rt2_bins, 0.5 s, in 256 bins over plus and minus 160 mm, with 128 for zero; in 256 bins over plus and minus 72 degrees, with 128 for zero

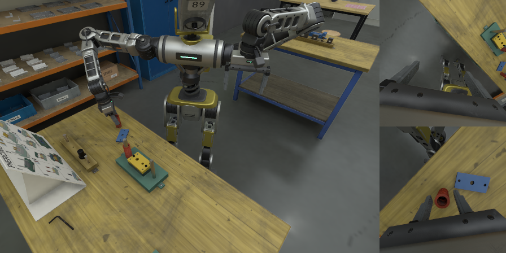R 237 -361 52, -10 19 -98, 87 49 1, 52. L 354 238 390, 0 0 -100, 0 -100 0, 110. Base. Camera 1007 169 776, -73 -13 -67, -19 98 1

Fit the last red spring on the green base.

0 128 128 128 128 128 128 227 128 128 128 128 128 128 0 128 128 128
